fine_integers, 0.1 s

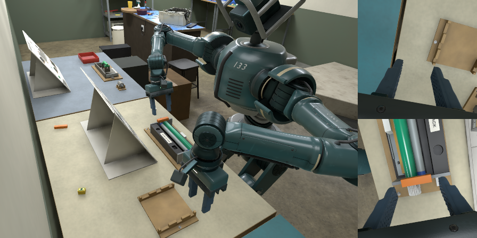R 308 -183 107, -4 23 -97, 98 18 0, 63. L 400 359 167, 0 -1 -100, 18 -98 1, 44. Base. Camera 630 715 657, -35 -77 -53, -92 38 5
30775,-18349,10666,-18879,-22651,-2235,6339,39969,35851,16722,31211,2821,46,4392,0,0,0

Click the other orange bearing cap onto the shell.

30772,-18393,10651,-18875,-22645,-2244,6339,39997,35811,16760,31221,2820,50,4392,101,-2017,286
